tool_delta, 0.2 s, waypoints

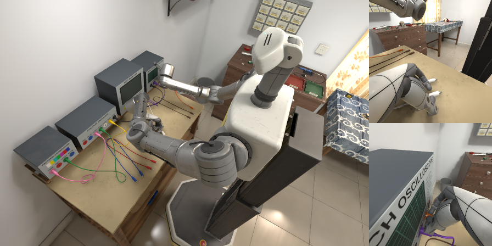R -77 867 1105, -51 85 13, 50 17 85, 0, tips 18 42 123, 19 62 124, 7 49 67, -11 47 60. L -54 979 726, 18 86 -47, -86 -9 -51, 6, tips 17 -34 122, 18 -67 123, 7 -47 80, -11 -44 71. Base. Camera 1744, 10 76 64, 99 -13 0

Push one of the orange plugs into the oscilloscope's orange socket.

R508501504500501500501t506537475i509464471m500500501r500500500 L496499507500501500499t500500500i500500500m500500500r500500499 B501500500
